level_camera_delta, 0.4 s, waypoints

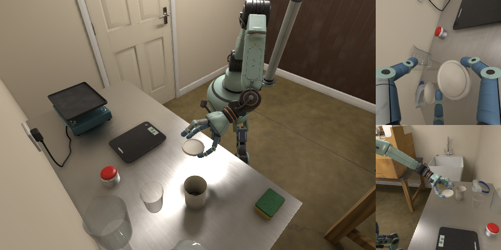R 6 571 536, -82 46 -35, 42 89 16, 97, tips 0 -54 147, 49 29 146, -49 30 146. Camera 733, -1 68 74, 100 1 0

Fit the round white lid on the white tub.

R551492436496469508485t500500500i494498500m506497501
